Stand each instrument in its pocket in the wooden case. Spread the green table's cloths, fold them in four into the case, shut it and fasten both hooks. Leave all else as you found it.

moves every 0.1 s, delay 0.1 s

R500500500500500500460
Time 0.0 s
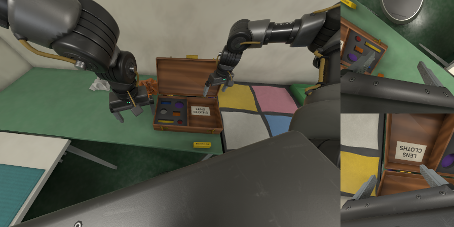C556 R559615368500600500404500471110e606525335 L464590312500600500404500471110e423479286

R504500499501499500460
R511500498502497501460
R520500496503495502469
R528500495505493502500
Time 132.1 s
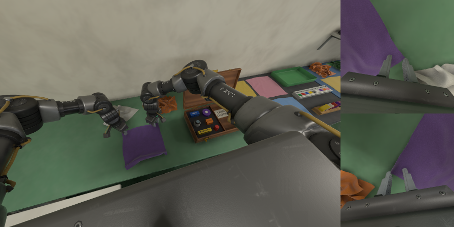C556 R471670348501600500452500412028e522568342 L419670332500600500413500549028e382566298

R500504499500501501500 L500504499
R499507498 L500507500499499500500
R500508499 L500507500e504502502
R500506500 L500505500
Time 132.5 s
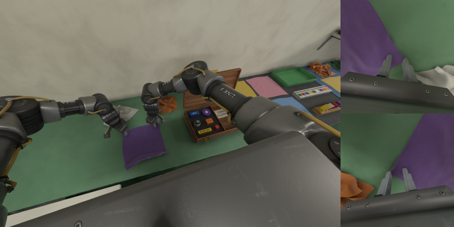C556 R471671347500600500451500413028e522569342 L419672331500600500412500548028e383567298

R500503500 L500503500
hold
hold
hold
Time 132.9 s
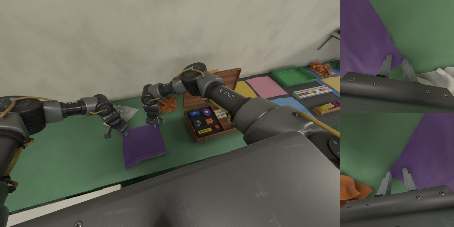C556 R471673347500600500451500413028e522570342 L419673332500600499412500548028e383567298

hold
R500501501 L499501501501501501500
R499502503 L499501503
R499502504 L499501504
R499502505 L498501505
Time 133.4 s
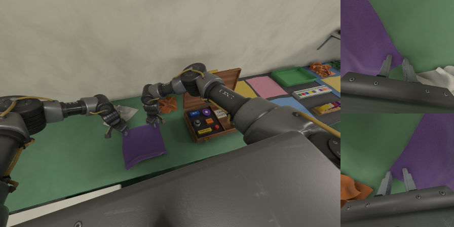C556 R471673348500600500451500413028e521570342 L419673332499600500413499549028e383567298

R498502506 L498501506
R498502506 L498502507
R498502506 L499502506
R498502506 L498501506
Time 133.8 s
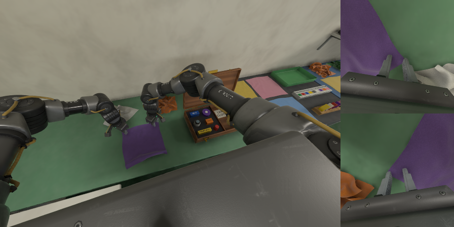C556 R470673351500600500451500413028e520570341 L418673335499600500413499549028e384567299

R498502506 L498502506
R498502506 L498502507
R499502506 L498502507
R499502506 L498501506
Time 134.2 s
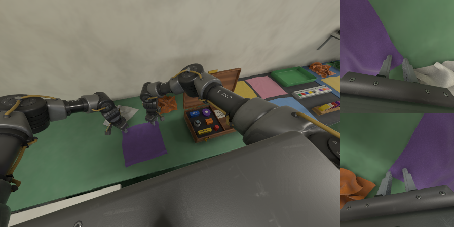C556 R469673353500600500451500413028e519571341 L417673337499600500413499549028e386567300

R499502506 L498502505
R499502505 L498502505
R499502504 L499501504
hold
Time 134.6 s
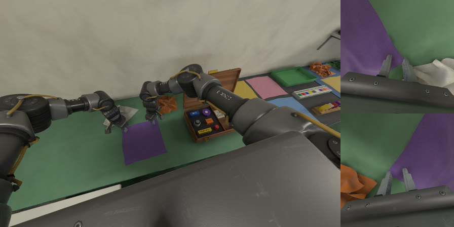C556 R469673355500600500451500413028e518571340 L417673339499600500413499549028e386567300

hold
hold
R500499500 L500499501
R500497500500499500500 L500497501500500499500
R500494501 L500494501
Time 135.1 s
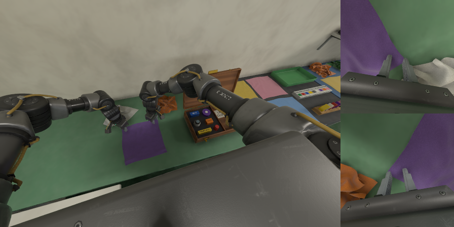C556 R469673355500600500451500413028e518570340 L417673339500600500413499549028e387567300

R500492500 L500492500
R500493499 L500493499
R500496499 L500496499
R500498500 L500498500
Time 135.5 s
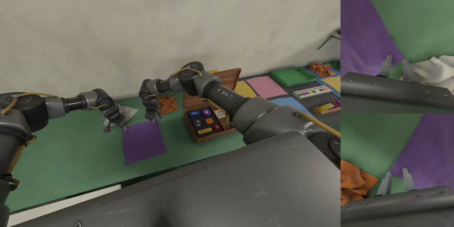C556 R469670355500600500452500412028e519569341 L417670339500600500413500549028e386566300

hold
hold
hold
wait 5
R502502500 L500503499500499500500
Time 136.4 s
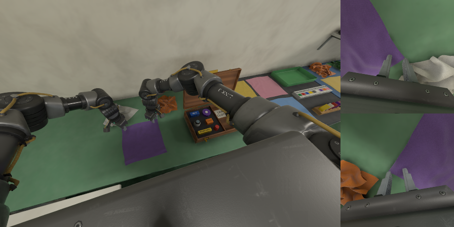C556 R469670355500600500452500412028e519568341 L417670339500600500413500549028e385565300

R504505501 L500505499
R504506501 L500506499
R502506501 L500506500
R500505500 L500505500
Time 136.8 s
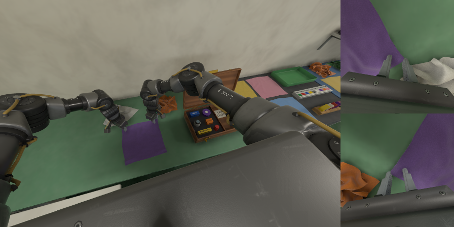C556 R470672355500600500452500412028e519569341 L417672339500600500412500548028e386567300

R500504499 L500504500
hold
hold
hold
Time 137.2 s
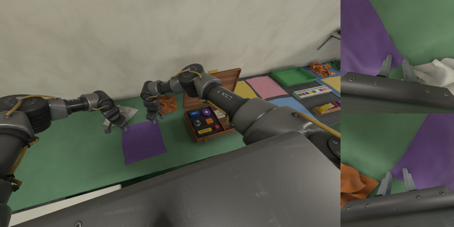C556 R470673355500600500452500412028e519571341 L417673339500600500412500548028e386568300

R500500501500500500497 L500501499500500500497
R500501501
R500503500500501500500 L500502499500501501500
R499503499499501500497 L500502499500501501497
R499504498499500500497 L501503499499500500497
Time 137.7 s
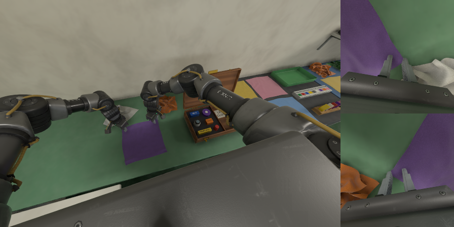C556 R470673356500600500451500413024e519571341 L417673339499600501413499548025e386568300

R499504499500500500497 L501503500499500500500
R499503498500500500497 L501503500500500500497
R499503498499500500497 L501503499
R499504499499500500497 L501503499500500500497
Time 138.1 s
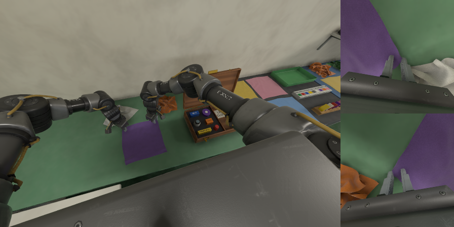C556 R469673355500600500451500413018e519571341 L417673339500600500412499548019e387568300

R499504498500500500497 L501503499
R499503498500500500497 L501503499499500500497
R499503498500500500497 L501503499
R499503498499500500497 L501503499500500500497
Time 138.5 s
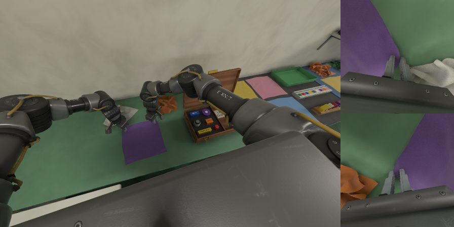C556 R469673355500600500451500413013e519571340 L417673339500600500412500548014e387568300

R499503498499500500497 L502503499
L501503499500500500497
R499504499500500500497 L501503499
R499503498 L501503499499500500497
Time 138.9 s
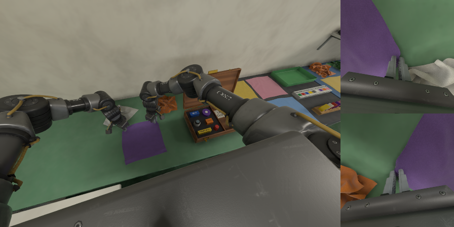C556 R469673354500600500451500413005e518571340 L418673339499600501412499548008e387568300

R500503498500500500497
L501503499
R500504499 L502503498
R499503498
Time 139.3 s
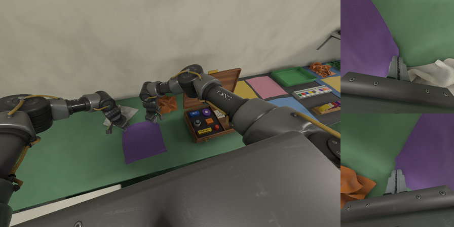C556 R469673354500600500451500413002e519571340 L418673338499600500412499548002e387568300

hold
R499503498499499500507 L501503499
L502503499
R499504498500500500500 L502503498
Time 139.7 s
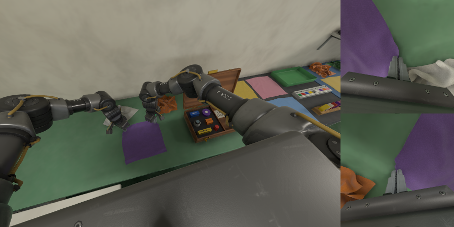C556 R468673354500600500452500412002e518571340 L419673338499600500412499548002e387568300

R499503498 L502503498
hold
R499503498
hold
L501503499
hold
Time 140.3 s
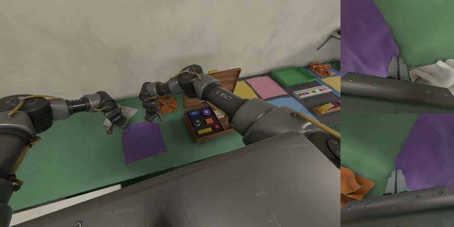C556 R468673353500600500451500413002e518571340 L419673338499600500412499548002e387568300

R500503499499500500490 L501503499500501500500
R500501499499498500500 L501501499500503499500
R500497498499495500500 L501498498500505499500
R501492496500492500500 L501492497500508499500
R502487495500489500500 L502486495500510500500
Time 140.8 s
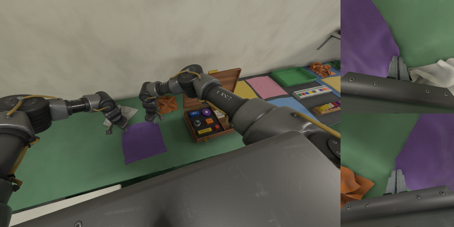C556 R468673352500600499454499411002e518571340 L420673337500600500414500552002e386568300

R503482492500487500500 L503481492500513500500
R504479489500485500500 L504480489500515500500
R505478487500484499500 L505479487500516500500
R505479485500484499500 L505479485499516500500
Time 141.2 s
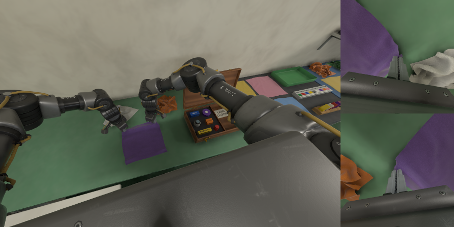C556 R469666349500600500472500404002e521565343 L421666334500600501425500566002e383562299

R506481483499484500500 L505480483499516500500
R507482482499483500500 L507482481500516500500e495484499
R507484480500483500500 L508485479500517500500e496485499
R507487478500484500500 L508486479500517500500
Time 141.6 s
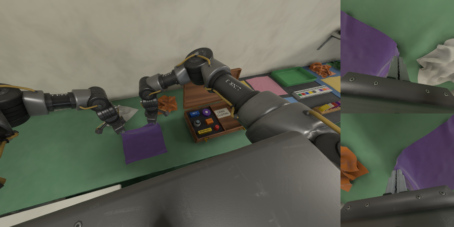C556 R472657342500600500495500400002e524558345 L423657327500600500443500582002e380555298

R508490477500484500500e502486502 L508489477499516500500
R507492478500485500500e499489501 L507493479500515500500
R504496487499491499500 L505497487500509500500
R502499495 L502499495
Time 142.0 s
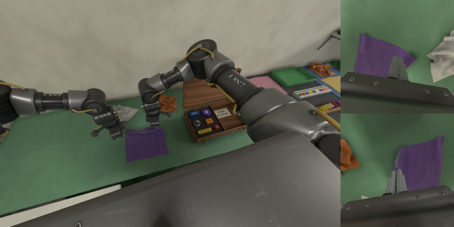C556 R475653333500600500519500402002e525552346 L426653318500600500464500593000e379551298

hold
hold
R500500500
hold
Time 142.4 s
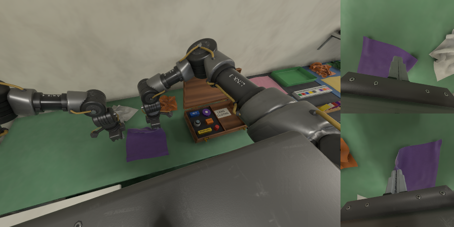C556 R475652332501600499521499402002e525552346 L427652316500600500466500594000e379551298

L501502501500500500520
L502507506500501500500
L504514512500502500500
L506521518500503500500
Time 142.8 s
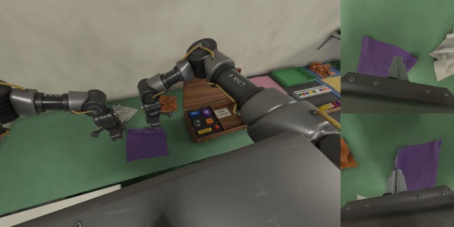C556 R475652332501600499521499402002e525552346 L427653318500600500467500594004e380551298

L507526521500503500500
L507530520500503500500
L506529516500503500500
L503525509
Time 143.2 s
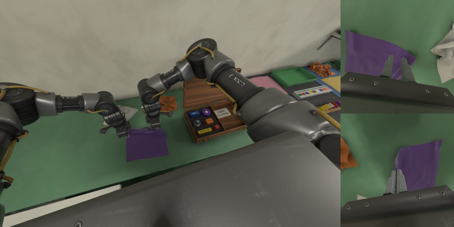C556 R475652332501600499521499402002e525552346 L430664326500600500471500596020e386559301

L501518503
L500512500
L500506499
L500502500
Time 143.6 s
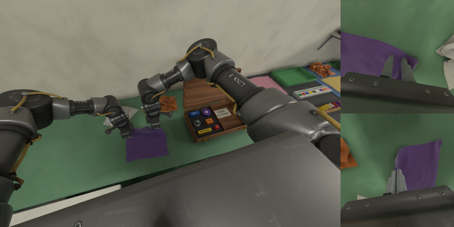C556 R475652332501600499521499402002e525552346 L431672328500600499473501596020e390566302

hold
hold
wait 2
L500500499
L500501498
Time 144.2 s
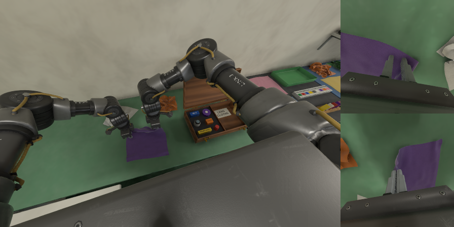C556 R475652332501600499521499402002e525552346 L431673328500600500472500596020e390566302

L500501497
L501502495
L501502493
L501502491
